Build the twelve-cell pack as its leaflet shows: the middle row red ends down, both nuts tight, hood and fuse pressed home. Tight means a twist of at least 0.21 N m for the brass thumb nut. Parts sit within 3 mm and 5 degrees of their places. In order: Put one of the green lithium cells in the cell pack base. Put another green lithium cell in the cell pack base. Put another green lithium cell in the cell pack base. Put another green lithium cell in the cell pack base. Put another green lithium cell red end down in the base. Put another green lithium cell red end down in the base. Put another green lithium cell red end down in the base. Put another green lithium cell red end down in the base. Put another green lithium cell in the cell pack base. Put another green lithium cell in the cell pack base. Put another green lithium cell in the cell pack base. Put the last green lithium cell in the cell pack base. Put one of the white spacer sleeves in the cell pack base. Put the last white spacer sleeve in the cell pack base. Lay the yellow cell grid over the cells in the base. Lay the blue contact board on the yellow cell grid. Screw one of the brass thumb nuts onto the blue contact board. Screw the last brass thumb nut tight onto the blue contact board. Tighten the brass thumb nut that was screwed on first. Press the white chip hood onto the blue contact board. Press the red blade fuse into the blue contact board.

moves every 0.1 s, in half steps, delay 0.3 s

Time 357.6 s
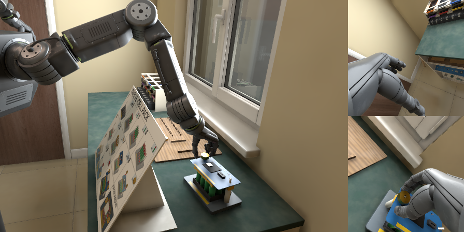C522 R532596419500600500590500544034t513517605i520564606m506563606r492534556l482533550e478498444 L333533542500600500472500404080t513510603i518411604m503410605r489410602l476412586e260480481

R457496556
R446496522t503502500
R472498467t503505500
R509500426t501501500
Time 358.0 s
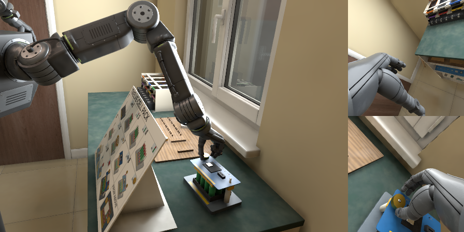C522 R535596422499600500590501544035t509514605i520561605m505561605r492534556l482533550e479499443 L333533541500600500472500404080t513510603i518411604m503410605r489410602l476412586e260480481

R538500438e525520455
R548500476
R522498531
R490498566
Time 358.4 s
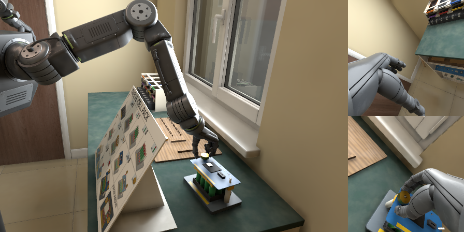C522 R532596419500600500590500544033t513518605i520564606m506563606r492534556l482533550e478499445 L333533542500600500472500404080t513510603i518411604m503410605r489410602l476412586e260480481

R457496556
R445496524
R472498467t503505500e502496486
R509500426t501502500
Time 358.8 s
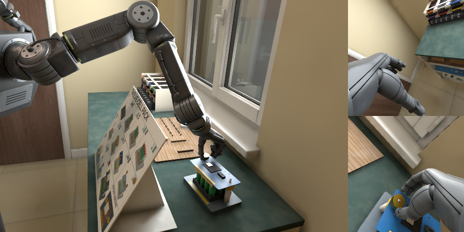C522 R536596421499600500590501544033t510515605i520561605m505561605r492534556l482533550e479499444 L333533541500600500472500404080t513510603i518411604m503410605r489410602l476412586e260480481

R538500438t500501500
R548500476
R522500531
R492498566
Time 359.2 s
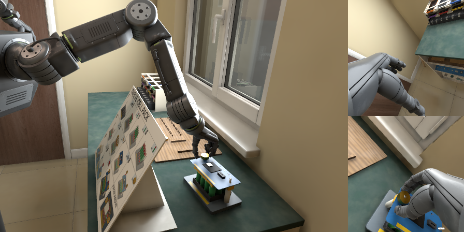C522 R532596419500600500590500544033t513518605i520564606m506563606r492534556l482533550e478498444 L333533542500600500472500404080t513510603i518411604m503410605r489410602l476412586e260480481

R470496554
R469496522t504502500
R479498502t507505500
Rt502502500
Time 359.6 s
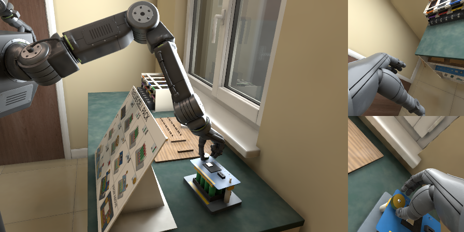C522 R536596421499600500590501544033t509516605i520561605m505561605r492534556l482533550e479500444 L333533541500600500472500404080t513510603i518411604m503410605r489410602l476412586e260481481

hold
Rt499500500
hold
hold
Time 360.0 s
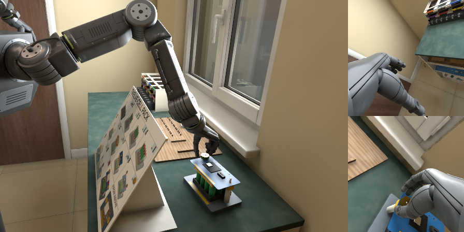C522 R532596424500600500590500544031t513518605i520561605m505561605r492534556l482533550e477498446 L333533542500600500472500404080t513510603i518411604m503410605r489410602l476412586e260481481

R496466501t500495500i500505500m500505500e487476501
R493438509500496500500e474458509
R482432541500486500500e461450526
R469446579500476500500m500501500e455456541
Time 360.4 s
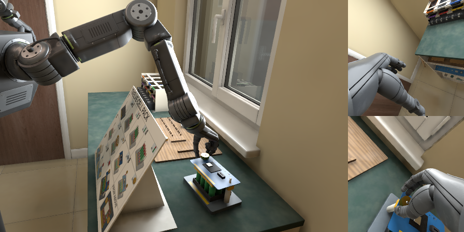C522 R532596424500600500590500544031t513518605i520561605m505561605r492534556l482533550e477498446 L333533542500600500472500404080t513510603i518411604m503410605r489410602l476412586e260481481

R457468608500466500500e452466551
R452486624500460500500e454476551
R450502619500454500500
R449512608502452501500
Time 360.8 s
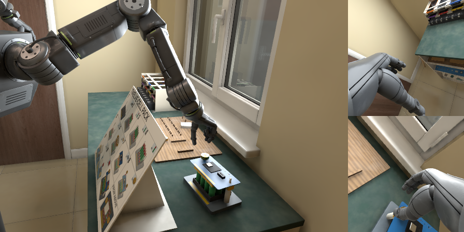C522 R529587431500600500586500551040t513513605i520566605m505566605r492534556l482533550e472492450 L333533541500600500472500404080t513510603i518411604m503410605r489410602l476412586e260480481

R448520593502450501500
R450526581502448501500
R451532569502448501500
R452534559502448501500e504520514
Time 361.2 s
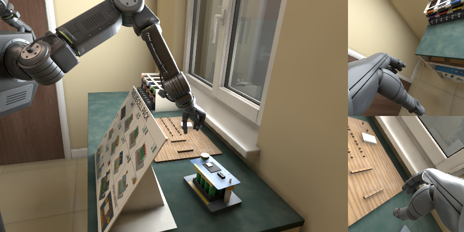C522 R523587448500600499573500568040t513513605i520566605m505566605r492534556l482533550e466489457 L333533542500600500472500404080t513510603i518411604m503410605r489410602l476412586e260480481

R454536553502448501500e507520510
R455536550502448501500e507522512
R455538550500448500500e506526516
R452542553500450500500
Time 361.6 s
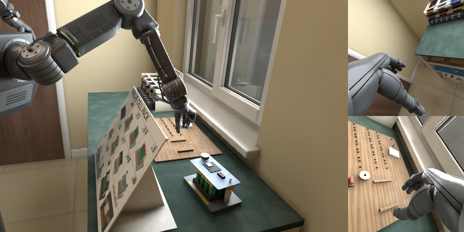C522 R514592462500600500548500588040t513513605i520566605m505566605r492534556l482533550e464491462 L333533542500600500472500404080t513510603i518411604m503410605r489410602l476412586e260480481

R450548561500454500500
R448554566502460501500
R452554565502472501500e482548549
R459550557e470554560
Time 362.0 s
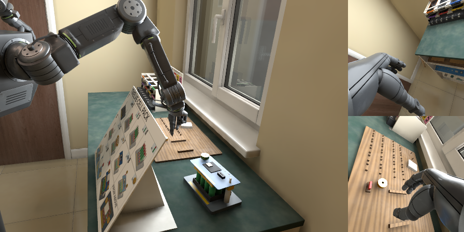C522 R507599470500600500522500598040t513513605i520566605m505566605r492534556l482533550e465495464 L333533542500600500472500404080t513510603i518411604m503410605r489410602l476412586e260480481

R472534540500494500500e473546551
hold
hold
hold
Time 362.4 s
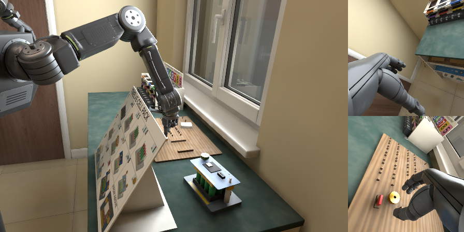C522 R500607480500600500507500600040t513513605i520566605m505566605r492534556l482533550e463502471 L333533542500600500472500404080t513510603i518411604m503410605r489410602l476412586e260481481

hold
hold
R498510499e500516506
R501522498e501528511
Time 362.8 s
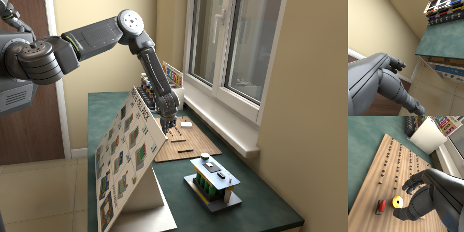C522 R498609482500600500506500600040t513513605i520566605m505566605r492534556l482533550e461505475 L333533542500600500472500404080t513510603i518411604m503410605r489410602l476412586e260480481

R501528498e497538518
R501528498e498538516
R499520498e496528513
hold
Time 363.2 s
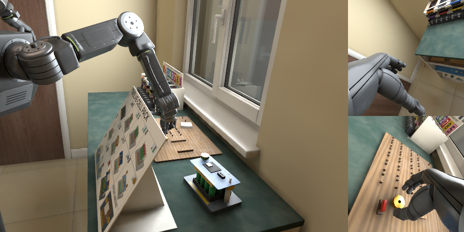C522 R498610482500600500507500600040t513513605i520566605m505566605r492534556l482533550e461507475 L333533542500600500472500404080t513510603i518411604m503410605r489410602l476412586e260480481

hold
hold
hold
Rt500506500i500495500m500495500
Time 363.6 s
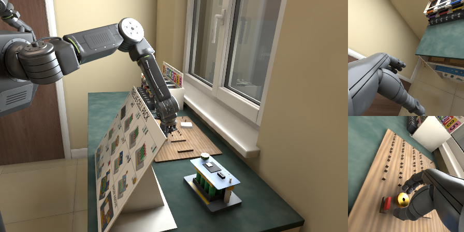C522 R498614482500600500507500600040t513513605i520566605m505566605r492534556l482533550e460511477 L333533542500600500472500404080t513510603i518411604m503410605r489410602l476412586e260480481

hold
Rt500506500i500495500m500495500
Rt500506500i500494500m500495500
Ri500495500m500495500
Rt500505500i500494500m500495500
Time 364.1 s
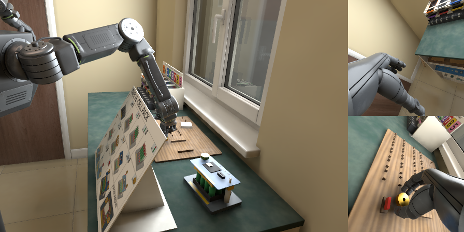C522 R498614482500600500507500600033t513517605i520562605m505562605r492534556l482533550e460512478 L333533542500600500472500404080t513510603i518411604m503410605r489410602l476412586e260480481

Rt500501500i500494500m500495500
Rt500503499i500498499m500498499
Rt500509497i500497498m500497498r500500499l500500499
Rt501515496i499496499m500496498r500500497l500500498
